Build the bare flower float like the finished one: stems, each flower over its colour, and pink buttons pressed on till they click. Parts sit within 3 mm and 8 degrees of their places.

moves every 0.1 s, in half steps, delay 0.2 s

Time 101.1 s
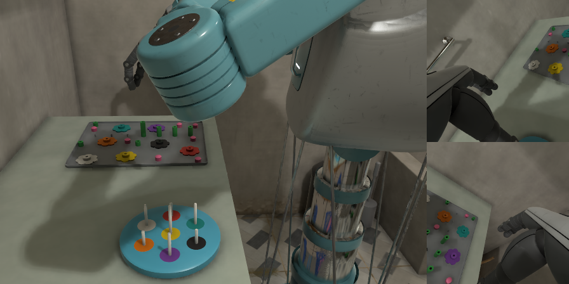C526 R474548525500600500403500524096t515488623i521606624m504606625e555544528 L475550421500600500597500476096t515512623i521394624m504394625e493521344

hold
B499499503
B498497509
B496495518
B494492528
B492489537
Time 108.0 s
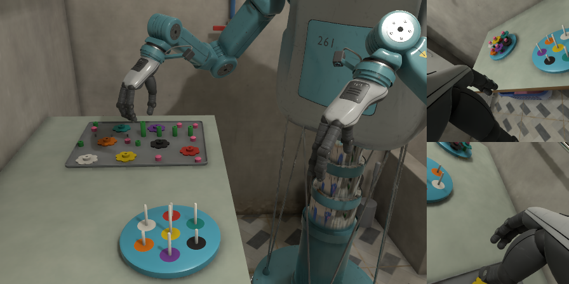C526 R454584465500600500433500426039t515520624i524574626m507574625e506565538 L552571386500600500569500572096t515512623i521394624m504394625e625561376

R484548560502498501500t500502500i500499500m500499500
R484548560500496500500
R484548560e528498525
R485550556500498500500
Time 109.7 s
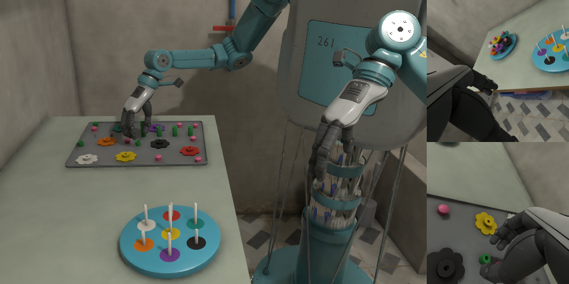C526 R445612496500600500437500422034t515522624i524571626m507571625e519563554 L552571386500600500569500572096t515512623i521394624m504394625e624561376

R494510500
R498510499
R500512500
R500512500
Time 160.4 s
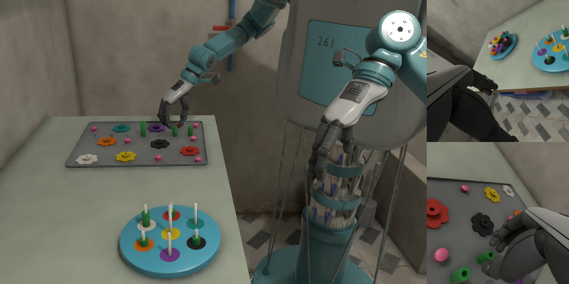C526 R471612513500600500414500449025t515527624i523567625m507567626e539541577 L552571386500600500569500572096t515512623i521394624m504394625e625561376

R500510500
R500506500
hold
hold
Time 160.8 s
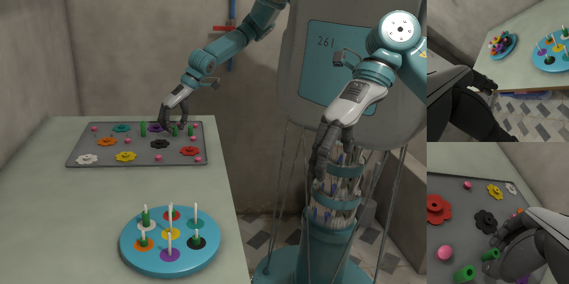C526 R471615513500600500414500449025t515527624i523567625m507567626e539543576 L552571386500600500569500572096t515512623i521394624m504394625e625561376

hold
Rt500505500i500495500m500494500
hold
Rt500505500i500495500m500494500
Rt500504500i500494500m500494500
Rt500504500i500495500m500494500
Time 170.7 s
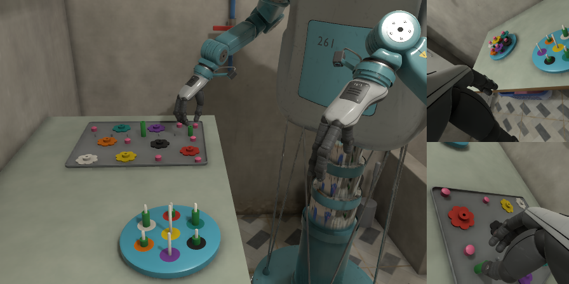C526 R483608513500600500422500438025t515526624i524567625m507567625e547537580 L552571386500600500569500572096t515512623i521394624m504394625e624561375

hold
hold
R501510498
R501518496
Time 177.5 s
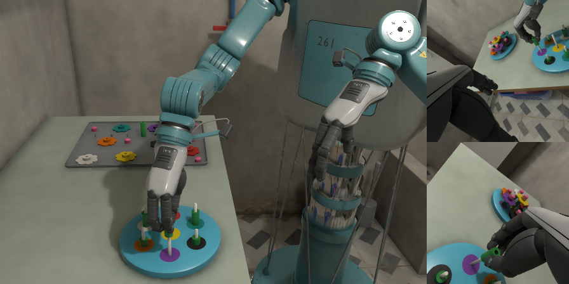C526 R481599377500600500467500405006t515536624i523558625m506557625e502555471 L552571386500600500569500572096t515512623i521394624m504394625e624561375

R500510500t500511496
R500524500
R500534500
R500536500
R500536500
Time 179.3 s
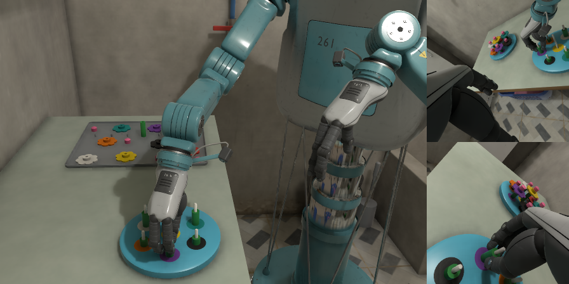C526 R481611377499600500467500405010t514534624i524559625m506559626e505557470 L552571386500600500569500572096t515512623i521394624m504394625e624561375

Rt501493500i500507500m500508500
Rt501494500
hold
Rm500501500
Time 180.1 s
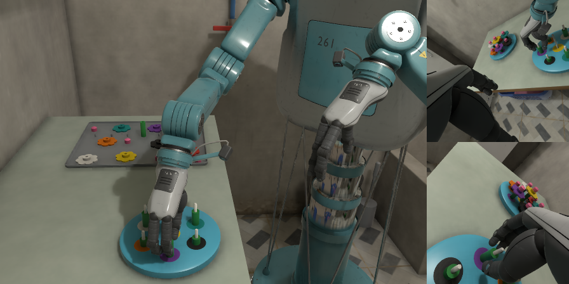C526 R481608377499600500468500405024t515527624i524567625m506567626e504557471 L552571386500600500569500572096t515512623i521394624m504394625e624561375

R488420546501506498500
R480440580501510498500
R473464603500514500500
R471480610500516500500e473522596
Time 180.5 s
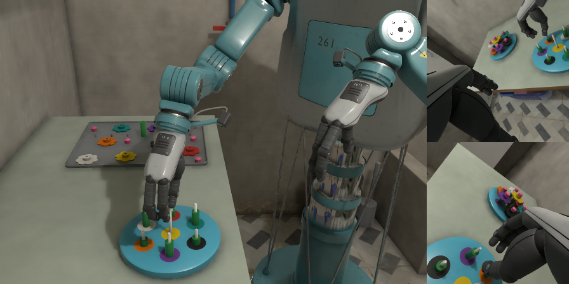C526 R478593387500600500464500407024t515527624i524567625m506567626e498558480 L552571386500600500569500572096t515512623i521394624m504394625e624561375

R470490612501518498500
R470496612502518499500
R472502613502516499500
R472504613502516501500
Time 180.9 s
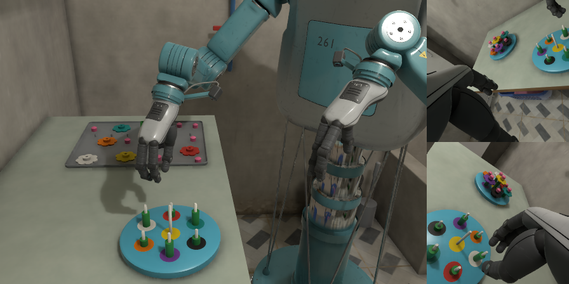C526 R473590407500600499454499411024t515527624i524567625m506567626e495562495 L552571386500600500569500572096t515512623i521394624m504394625e624561375

R470506612500518500500
R470508612501518498500
R472510613501518498500
R472510611502518501500
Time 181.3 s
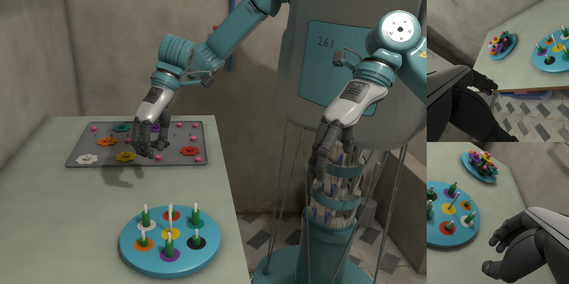C526 R466590434500600499442499419024t515527624i524567625m506567626e494562523 L552571386500600500569500572096t515512623i521394624m504394625e624561375

R471512610502518501500
R471514610500516500500
R472516611501516498500
R472516611501518498500
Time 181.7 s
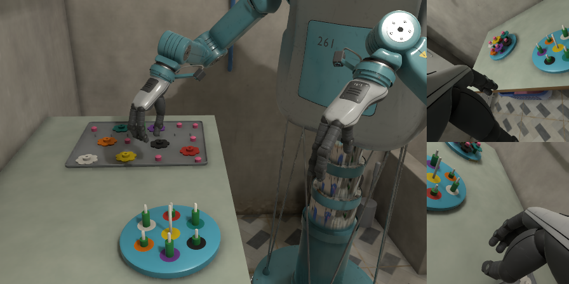C526 R460593458500600499432499427024t515527624i524567625m506567626e498556545 L552571386500600500569500572096t515512623i521394624m504394625e624561375

R471518610502518501500
R471520610502518501500
R472522611502518501500
R472524611502518501500
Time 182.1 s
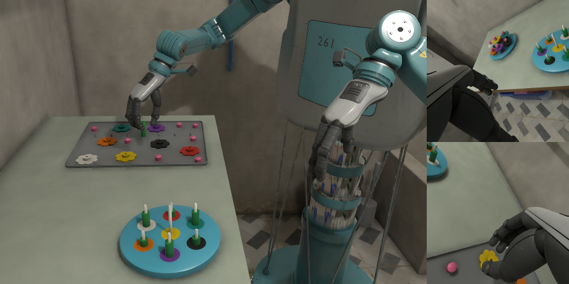C526 R454596481500600499423500436024t515527624i524567625m506567626e506547562 L552571386500600500569500572096t515512623i521394624m504394625e624561375

R474526605500514500500
R475526597500510500500
R478524579502506501500
R486524554
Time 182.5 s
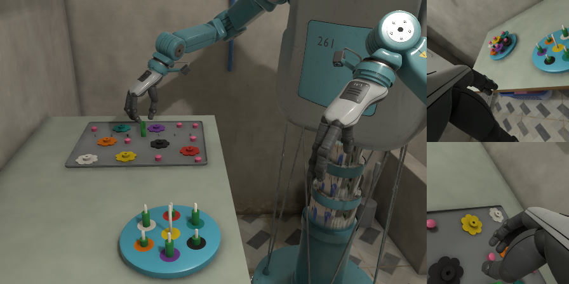C526 R449601501500600499417499444024t515527624i524567625m506567626e514543570 L552571386500600500569500572096t515512623i521394624m504394625e624561375

R493518529
R498508512
hold
R500500500
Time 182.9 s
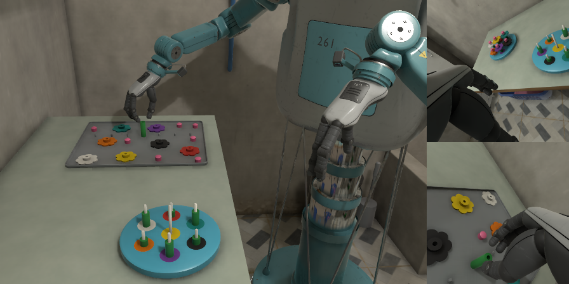C526 R446605512500600499416500446024t515527624i524567625m506567626e518541573 L552571386500600500569500572096t515512623i521394624m504394625e624561375

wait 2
R500508500
R500516500
R498522499
R498520499
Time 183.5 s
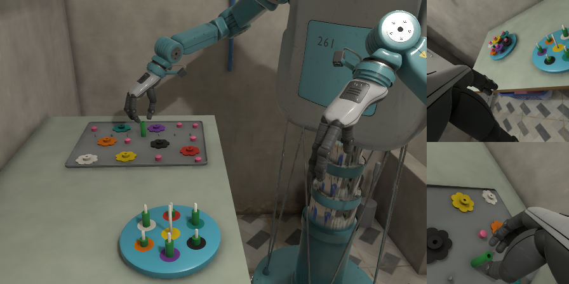C526 R446607512500600500416500446024t515527624i524567625m506567626e518541573 L552571386500600500569500572096t515512623i521394624m504394625e624561375

R500516500
R500510500
R500506500
hold
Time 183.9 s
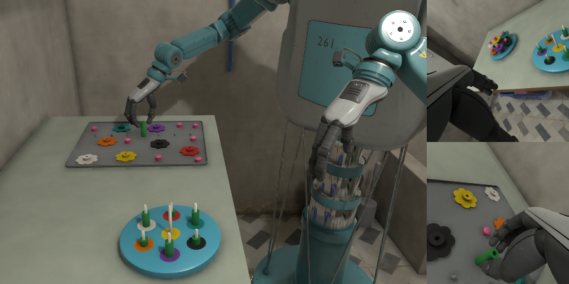C526 R446610512500600500416500446024t515527624i524567625m506567626e518543572 L552571386500600500569500572096t515512623i521394624m504394625e624561375

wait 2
Rt500505500i500496500m500494500
hold
Rt500505500i500495500m500494499
Rt500504500i500495500m500494499
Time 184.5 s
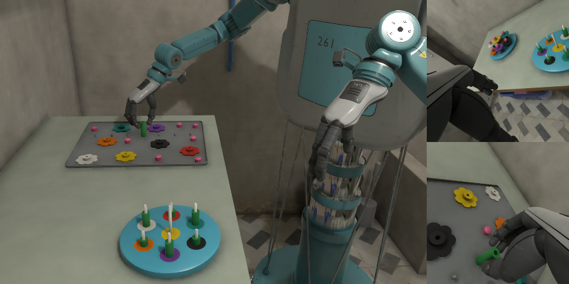C526 R446610512500600500416500446023t515528624i524566625m506565626e518543572 L552571386500600500569500572096t515512623i521394624m504394625e624561375

Rt500504500i500495500m500495500
Rt500504500i500495500m500496500
Rt500499500i500495500
Rt500503499i499499499
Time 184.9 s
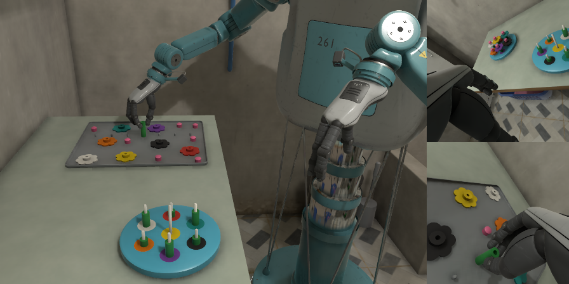C526 R446610512500600500416500446010t515534624i524560625m506558625e518543572 L552571386500600500569500572096t515512623i521394624m504394625e624561375

Rt501509497i499498498m500497498
Rt501515495i499496498m500495497
R500494500
R501484498t501512496i499494498
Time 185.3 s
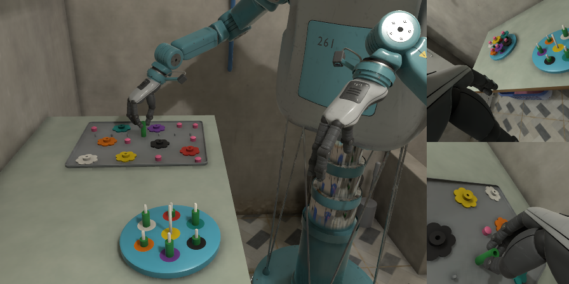C526 R446610512500600500416500446008t515534624i524558625m506556625e518543572 L552571386500600500569500572096t515512623i521394624m504394625e624561375

R505474485t501511497
R513466458500498500500
R519464431500494500500
R526468410500488500500
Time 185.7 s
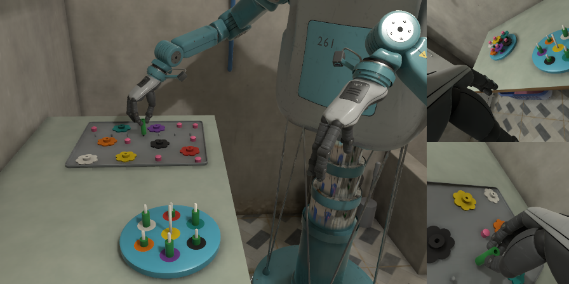C526 R447607509500600500416500446006t516536624i524558625m506556625e518543572 L552571386500600500569500572096t515512623i521394624m504394625e624561375

R528472400501486498500
R527476397500484500500
R528478396500482500500
R530478396498482499500
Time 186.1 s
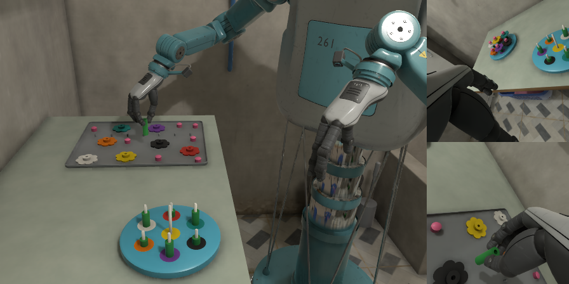C526 R452600490500600500421500439006t516536624i524558625m506556625e509546565 L552571386500600500569500572096t515512623i521394624m504394625e624561375

R530478396498482499500
R530480396498482499500
R530480396500482500500
R530482394498482499500
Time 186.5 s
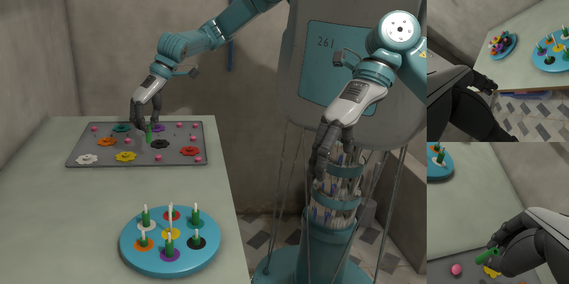C526 R458596468500600500430500429006t516536624i524558625m506556625e499552552 L552571386500600500569500572096t515512623i521394624m504394625e624561375

R528482394498482499500
R530482394498482499500
R530482396500484500500
R530484396500484500500
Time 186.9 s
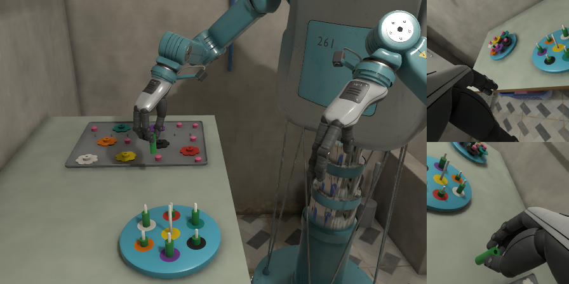C526 R465592445500600500440500420006t516536624i524558625m506556625e494559532 L552571386500600500569500572096t515512623i521394624m504394625e624561375

R530484394498482499500
R528486394498482499500
R530488396500482500500
R530488396500484500500
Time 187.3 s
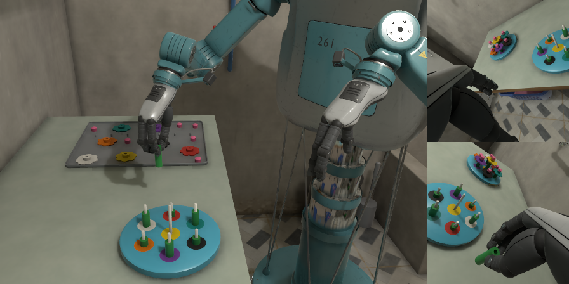C526 R471588423501600500450500413006t516536624i524558625m506556625e492562510 L552571386500600500569500572096t515512623i521394624m504394625e624561375

R528490400498486499500
R527494406498490499500
R521500425498494501500
R516506448
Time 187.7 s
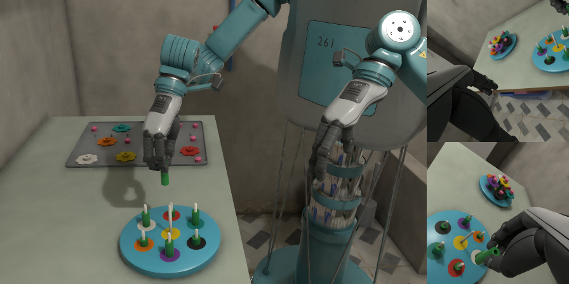C526 R477586404501600500460501409006t516536624i524558625m506556625e493560494 L552571386500600500569500572096t515512623i521394624m504394625e624561375

R509506471
R504504489500500500500
hold
hold
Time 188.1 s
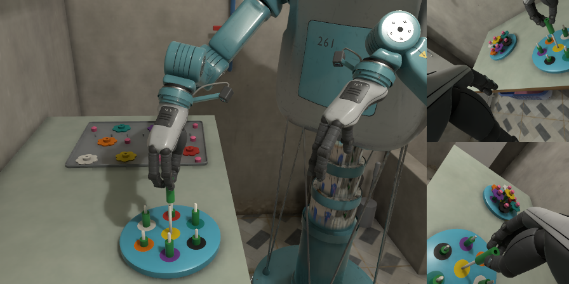C526 R480587391500600500462500407006t516536624i524558625m506556625e496558484 L552571386500600500569500572096t515512623i521394624m504394625e624561375

hold
R498502501
R495506503
R498510501
R499512502
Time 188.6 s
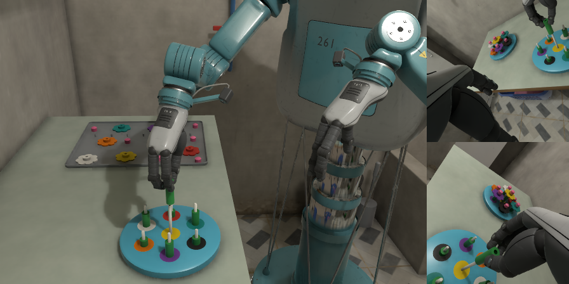C526 R480588391500600500462500407006t516536624i524558625m506556625e496558484 L552571386500600500569500572096t515512623i521394624m504394625e624561375

R500512500
R500510500
R500506500
hold
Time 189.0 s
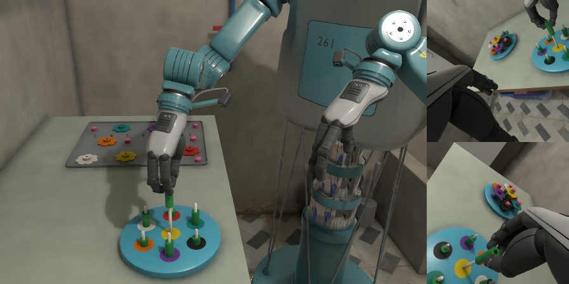C526 R479590391500600500462500407006t516536624i524558625m506556625e496559484 L552571386500600500569500572096t515512623i521394624m504394625e624561375

R500500500
hold
R500502500
R500510500
R500520500
R500532500
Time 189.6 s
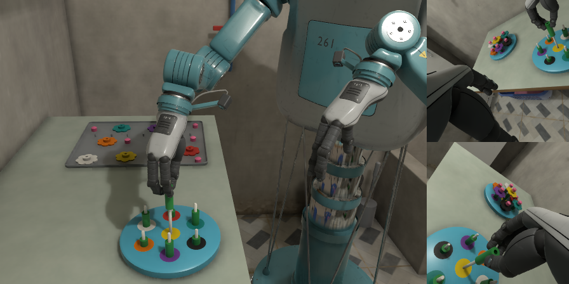C526 R480591391500600500462500407006t516536624i524558625m506556625e496559484 L552571386500600500569500572096t515512623i521394624m504394625e624561375

R500538500
R500542500
R500542500
R500536500
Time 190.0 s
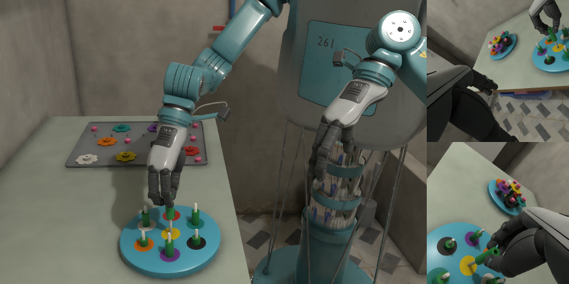C526 R479598391500600500462500407006t516536624i524558625m506556625e498561485 L552571386500600500569500572096t515512623i521394624m504394625e624561375

R500530500
R500522500
R500514500
R500508500
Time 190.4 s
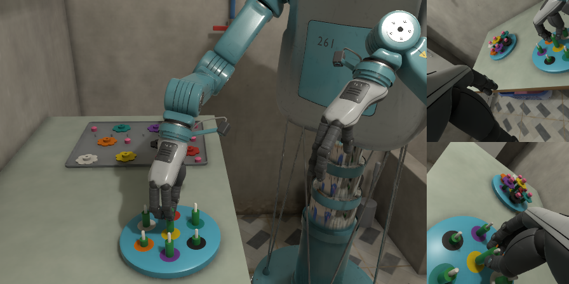C526 R480605391500600500462500407006t516536624i524558625m506556625e500562485 L552571386500600500569500572096t515512623i521394624m504394625e624561375

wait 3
Rt500506498i499497499m500497499
Rt500499500i500499500m500499500
R500500500i500501500m500501500
Rt500499500i500502500m500502500
